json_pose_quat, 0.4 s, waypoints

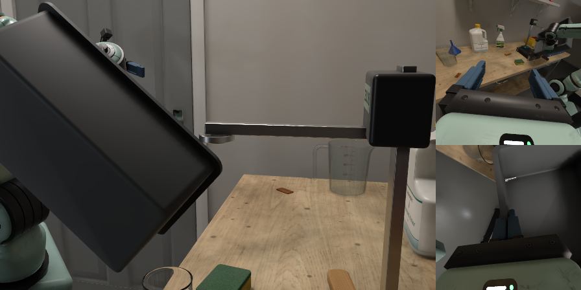R 29 -448 229, -37 -63 -68, 7 -75 66, 7. L 273 94 353, 20 -96 -19, -98 -19 -3, 94. Camera -93 -1034 401, 49 84 -21, 86 -51 -1
{"right": {"position": [0.029, -0.448, 0.229], "rotation": [0.351, 0.917, -0.035, -0.186], "gripper": 0.007}, "left": {"position": [0.273, 0.094, 0.353], "rotation": [0.395, 0.589, -0.497, 0.499], "gripper": 0.094}}

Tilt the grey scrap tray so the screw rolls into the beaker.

{"right": {"position": [0.015, -0.481, 0.203], "rotation": [0.389, 0.875, -0.035, -0.286], "gripper": 0.000}}
